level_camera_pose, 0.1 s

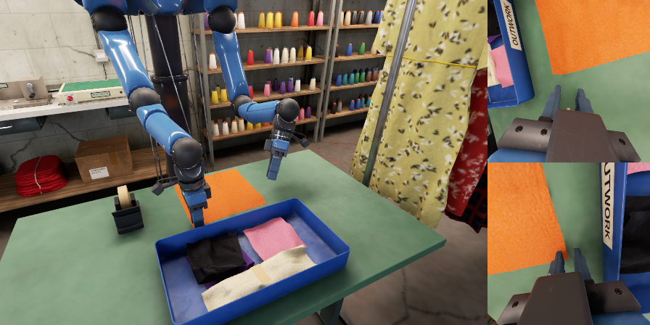R -138 526 593, 2 100 -1, 41 -2 -91, 22. L 90 483 774, -24 90 -36, -2 37 93, 31. Base. Camera 548, 0 49 87, 100 1 0
R465632398502600499541498409022 L522621443476590464498537593031 B500500500

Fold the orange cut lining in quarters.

R465628399503600495541495409030 L520621445481593470491529595031
